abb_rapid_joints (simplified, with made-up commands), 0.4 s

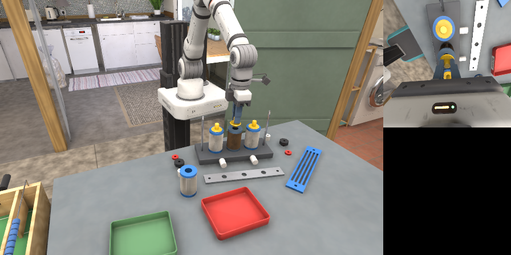R joints 8 23 100 0 57 -80, 575 -76 163, 0 -1 -100, 95 -31 0, 14. Torso joints 494. Camera 1187 -577 583, -76 40 -51, 46 89 0
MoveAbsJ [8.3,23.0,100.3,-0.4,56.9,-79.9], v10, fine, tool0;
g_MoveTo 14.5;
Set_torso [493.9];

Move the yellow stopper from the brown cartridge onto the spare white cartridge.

MoveAbsJ [14.4,26.5,90.1,-0.4,63.6,-86.1], v200, fine, tool0;
g_MoveTo 0.4;
